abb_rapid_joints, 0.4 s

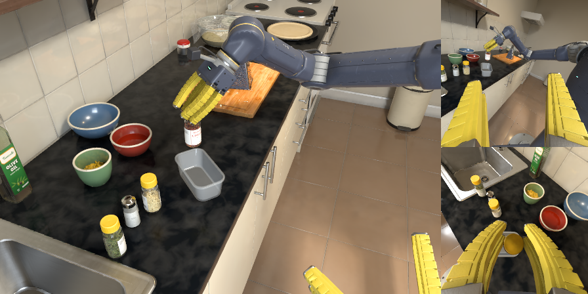R joints 48 51 -28 109 -150 93 -12, 687 -349 204, 67 25 -70, 35 -94 0, 33. L joints 26 49 -13 124 -73 69 -44, 443 162 286, 2 -100 -7, -93 -4 36, 110. Camera 650 438 689, -6 -80 -60, -100 7 0
T_ROB_R: MoveAbsJ [47.9,50.6,-28.0,108.8,-149.5,93.3,-12.2], vmax, fine, tool0;
T_ROB_R: g_MoveTo 33.1;
T_ROB_L: MoveAbsJ [26.1,49.2,-13.1,124.1,-72.7,69.1,-44.0], vmax, fine, tool0;
T_ROB_L: g_MoveTo 110.1;

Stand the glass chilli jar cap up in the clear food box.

T_ROB_R: MoveAbsJ [39.1,49.4,-27.1,107.8,-150.9,84.8,-11.0], vmax, fine, tool0;
T_ROB_R: g_MoveTo 24.5;
